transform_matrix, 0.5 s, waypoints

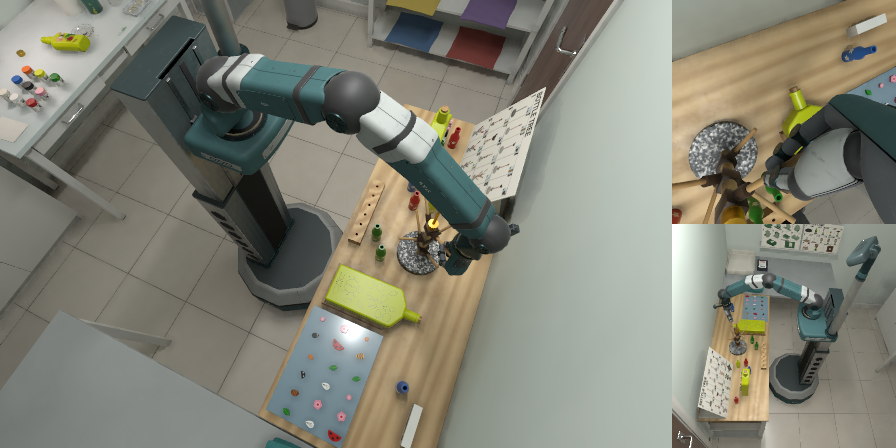R 637 -41 288, -36 58 -73, 18 -73 -66, 0, tips 16 42 124, 21 54 125, 4 49 125. Base. Camera 550 -421 1163, -21 35 -91, 91 41 -6
matrix: 0.914 0.180 -0.364 0.637 0.373 -0.726 0.578 -0.041 -0.160 -0.664 -0.730 0.288; gripper: 0.000; thumb: 0.016 0.042 0.124; index: 0.021 0.054 0.125; middle: 0.004 0.049 0.125
base: 0.000 0.000 0.000

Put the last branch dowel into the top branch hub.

matrix: 0.914 0.179 -0.364 0.632 0.373 -0.724 0.580 -0.035 -0.159 -0.666 -0.729 0.280; thumb: 0.015 0.044 0.123; index: 0.020 0.052 0.125
